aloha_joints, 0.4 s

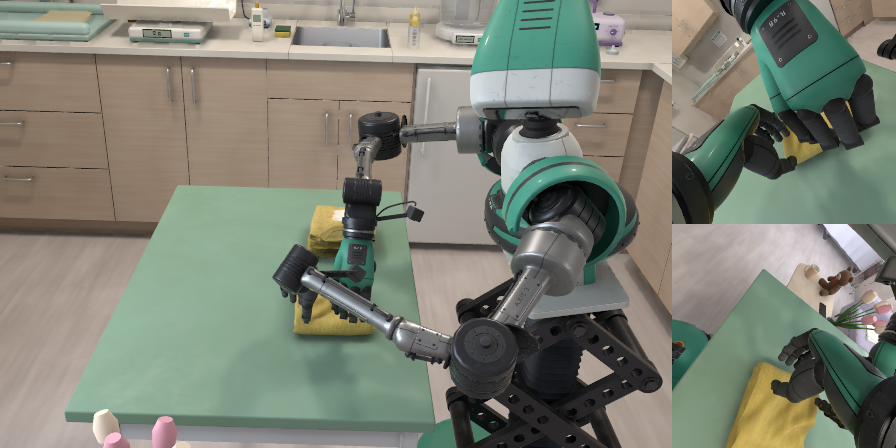R joints 93 13 -87 100 80 -67 3, 392 133 66, 0 -20 -98, 9 98 -20, 33, tips 14 23 125, 21 71 126, 4 71 126, -13 71 122, -28 73 109. L joints 57 51 -45 98 105 -73 -57, 494 136 62, 0 -20 -98, -3 98 -20, 33, tips 15 -23 124, 21 -71 125, 4 -71 126, -13 -71 122, -28 -73 109. Torso joints 193. Base. Camera 439 1315 850, 0 -89 -46, -100 -2 3
[0.990, 0.892, -0.781, 1.707, 1.836, -1.272, -0.995, 0.34, 0.015, -0.023, 0.124, 0.021, -0.071, 0.125, 0.004, -0.071, 0.126, -0.013, -0.071, 0.122, -0.028, -0.073, 0.109, 1.620, 0.223, -1.520, 1.752, 1.404, -1.174, 0.045, 0.34, 0.014, 0.023, 0.125, 0.021, 0.071, 0.126, 0.004, 0.071, 0.126, -0.013, 0.071, 0.122, -0.028, 0.073, 0.109, 0.193, 0.000, 0.000, 0.000]

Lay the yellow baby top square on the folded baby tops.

[0.966, 0.889, -0.785, 1.699, 1.827, -1.256, -1.019, 0.34, 0.015, -0.024, 0.125, 0.021, -0.070, 0.125, 0.004, -0.071, 0.126, -0.012, -0.071, 0.121, -0.028, -0.073, 0.109, 1.601, 0.219, -1.538, 1.745, 1.382, -1.159, 0.043, 0.34, 0.015, 0.023, 0.125, 0.021, 0.070, 0.126, 0.004, 0.070, 0.126, -0.013, 0.071, 0.121, -0.028, 0.073, 0.109, 0.193, 0.000, 0.000, 0.000]
